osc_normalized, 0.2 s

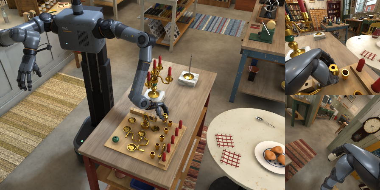R 606 -26 425, 0 0 -100, 100 0 0, 96, tips 17 -13 122, 29 106 123, 6 107 125, -18 107 121. L 347 634 75, 13 51 -85, 97 -25 0, 33, tips 17 -21 124, 26 -70 125, 6 -70 125, -13 -40 61. Base. Camera 1525 756 1205, -76 -17 -63, -22 98 0

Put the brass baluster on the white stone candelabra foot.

[0.000, 0.000, 0.000, 0.000, 0.000, 0.000, -1.00, 0.000, 0.000, 0.000, 0.000, 0.000, 0.000, 0.000, 0.000, 0.000, 0.000, 0.000, 0.000, 0.026, 0.048, 0.233, -0.004, -0.002, 0.069, 0.63, 0.003, -0.018, -0.004, 0.000, 0.007, -0.005, 0.000, 0.008, -0.002, 0.000, 0.000, -0.010, 0.000, 0.000, 0.000]
